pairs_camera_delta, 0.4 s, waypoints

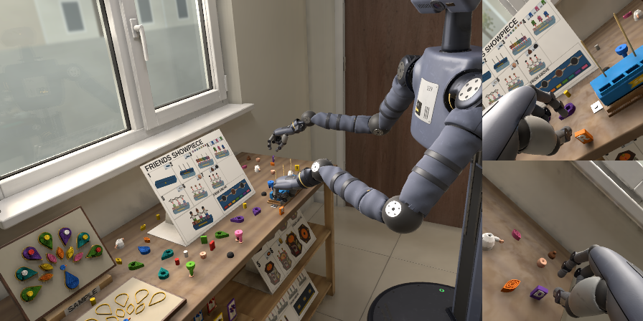R 172 -55 1862, -20 86 47, -90 -35 25, 0, tips 16 45 122, 21 76 125, 6 36 72, -9 33 68, -20 34 62. L 144 146 1362, -18 84 52, 82 41 -39, 0, tips 17 -46 122, 21 -77 126, 5 -36 72, -9 -33 68, -19 -33 63. Base. Camera 1443, -10 -93 -36

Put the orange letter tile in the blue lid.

R: position x=+0 y=+0 z=+0 thumb thumb_x=+0 thumb_y=-1 thumb_z=+0 middle middle_x=+0 middle_y=+0 middle_z=+1 ring ring_x=+0 ring_y=+0 ring_z=-1 little little_x=+1 little_y=+1 little_z=+0 | L: position x=-30 y=+5 z=-4 rotation rx=+0.1 ry=+0.4 rz=+0.2 grip=+1 thumb thumb_x=+0 thumb_y=+0 thumb_z=+0 index index_x=+0 index_y=+0 index_z=+0 middle middle_x=+0 middle_y=+0 middle_z=+0 ring ring_x=+0 ring_y=+0 ring_z=-1 little little_x=+1 little_y=+0 little_z=+0 | base forward=+0 left=+0 turn_left=+0.0
